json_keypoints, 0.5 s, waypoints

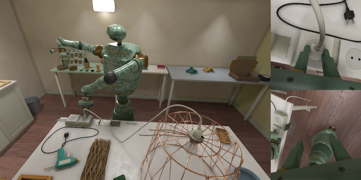R 348 -406 360, 20 20 -96, -35 -90 -26, 54. L 484 1 69, 50 34 -80, 54 -84 -1, 27. Base. Camera 924 775 794, -72 -48 -51, -57 82 3
{"right": {"points": [324.0, -430.0, 475.4, 360.9, -372.1, 370.2, 334.6, -438.9, 350.5]}, "left": {"points": [424.3, -38.9, 165.4, 496.7, -18.1, 69.1, 471.3, 21.0, 69.7]}, "base": [0.0, 0.0, 0.000]}

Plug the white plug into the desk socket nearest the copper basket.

{"right": {"points": [325.6, -430.8, 473.9, 363.8, -372.5, 369.4, 337.6, -439.1, 349.2]}, "left": {"points": [424.9, -35.2, 148.2, 490.6, -4.2, 52.1, 479.0, 13.7, 52.3]}, "base": [0.0, -0.1, 0.000]}
